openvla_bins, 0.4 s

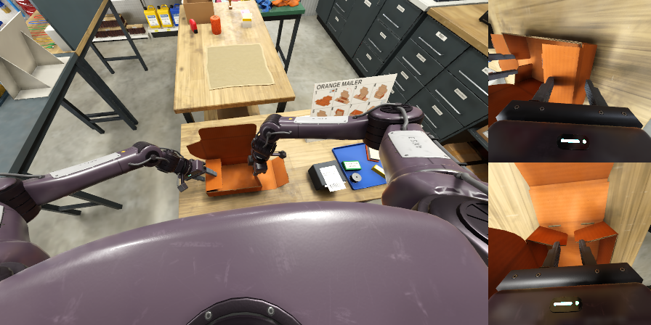R 50 31 757, -11 44 89, 13 90 -43, 37. L -162 64 738, 53 32 79, -84 34 42, 62. Base. Head -9 63. Camera 765, 0 -46 -89

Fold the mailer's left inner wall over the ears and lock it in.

128 128 128 128 128 128 93 133 124 139 148 63 153 143 128 128 128 128 128
